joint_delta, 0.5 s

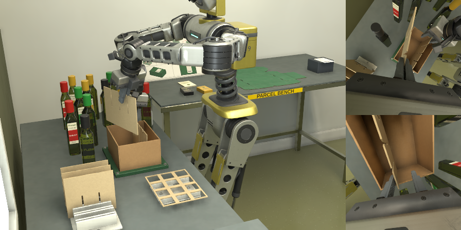R joints 77 18 -100 106 62 -80 1, 392 -13 887, 21 0 -98, 98 3 21, 42. L joints 100 58 -98 111 -78 63 -17, 446 164 1047, 16 -40 -90, -93 -38 0, 2. Torso joints 461. Base. Camera 714 1587 1522, -28 -89 -35, -95 31 -3

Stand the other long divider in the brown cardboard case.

R498500499498498502500500 L480409485531454454570498 T502 B500500500
